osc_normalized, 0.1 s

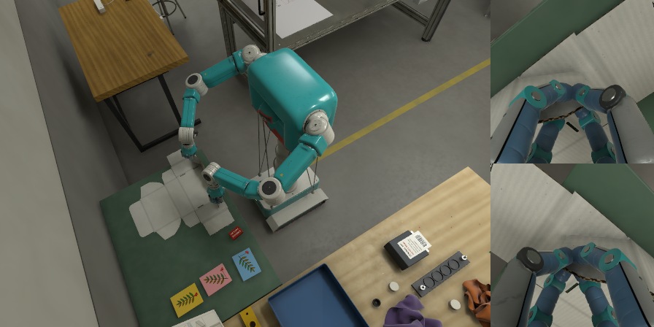R 537 -144 59, 13 -13 -98, 12 99 -12, 1, tips 0 -7 122, 8 0 123, 0 7 123, -7 0 123. L 523 168 58, 12 15 -98, -20 97 12, 1, tips 0 7 123, 7 0 123, 0 -8 123, -7 0 123. Base. Camera 593 815 1396, -18 -48 -86, -87 49 -9

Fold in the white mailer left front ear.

[-0.023, 0.034, 0.003, -0.006, 0.010, 0.199, 1.00, 0.000, 0.000, 0.000, 0.000, 0.000, 0.000, 0.000, 0.000, 0.000, 0.000, 0.000, 0.000, -0.017, -0.029, 0.001, 0.003, 0.001, -0.202, 1.00, 0.000, 0.000, 0.000, 0.000, 0.000, 0.000, 0.000, 0.000, 0.000, 0.000, 0.000, 0.000, 0.000, 0.000, 0.000]
